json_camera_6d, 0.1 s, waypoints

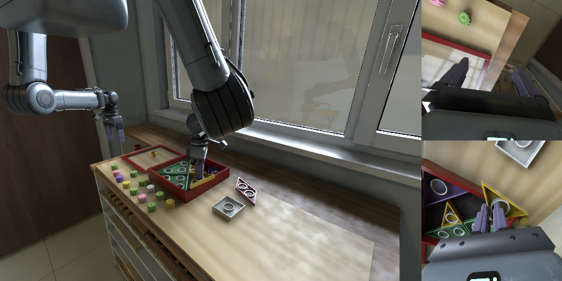R -42 130 723, 0 94 35, -9 34 -94, 13. L -498 -10 990, -1 94 35, -84 -20 51, 94. Base. Camera 1206, 1 -94 -35
{"right": {"position": [-0.042, 0.130, 0.723], "rotation": [0.996, 0.032, -0.081, -0.087, 0.344, -0.935], "gripper": 0.013}, "left": {"position": [-0.498, -0.010, 0.990], "rotation": [-0.549, 0.286, -0.785, -0.836, -0.195, 0.514], "gripper": 0.094}, "base": [0.000, 0.000, 0.000]}

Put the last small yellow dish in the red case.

{"right": {"position": [-0.069, 0.130, 0.749], "rotation": [1.000, -0.009, 0.029, 0.031, 0.344, -0.938], "gripper": 0.004}, "left": {"position": [-0.498, -0.010, 0.990], "rotation": [-0.549, 0.286, -0.785, -0.836, -0.194, 0.514], "gripper": 0.094}, "base": [0.000, 0.000, 0.000]}
